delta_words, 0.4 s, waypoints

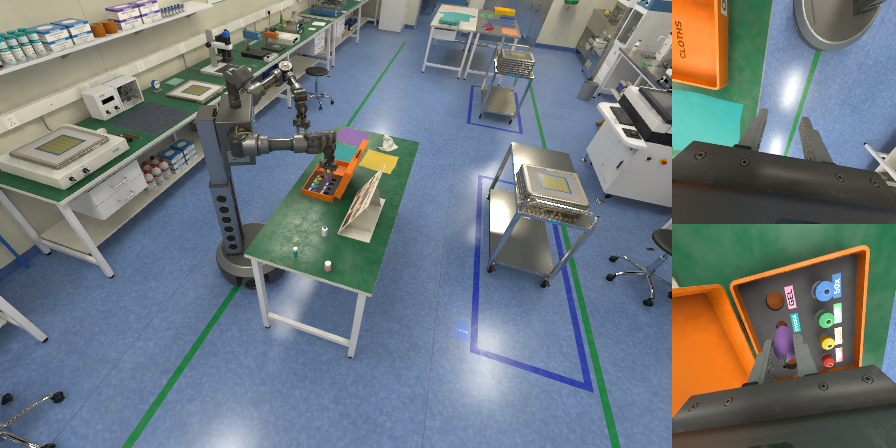R 16 1251 1729, -1 100 0, -94 -1 33, 26. L -180 1174 2103, 1 100 0, -94 0 33, 44. Base. Camera 1377, 4 69 72, 100 -5 0

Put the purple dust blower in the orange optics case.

R right 21 down 25 away 51 tipaway 0 close 4 L away 1 cw 1 B500500500
